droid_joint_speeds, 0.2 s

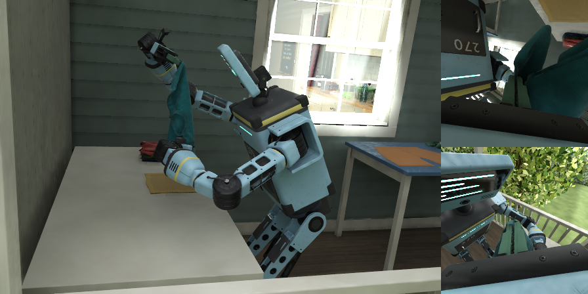R joints 129 12 -37 51 139 -107 -60, 457 -58 1404, -53 78 -32, 72 62 30, 2. L joints 88 27 -60 94 143 -76 -71, 396 -10 1061, -63 -76 -13, 77 -64 0, 3. Torso joints 413. Base. Camera 723 1634 1514, -26 -93 -26, -97 25 8

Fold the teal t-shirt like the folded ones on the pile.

[-0.05, 0.09, 0.00, 0.17, -0.02, 0.13, 0.15, 1.00, 0.19, 0.05, -0.01, -0.13, -0.13, -0.20, 0.01, 0.98, 0.000, 0.000, 0.000, 0.00]
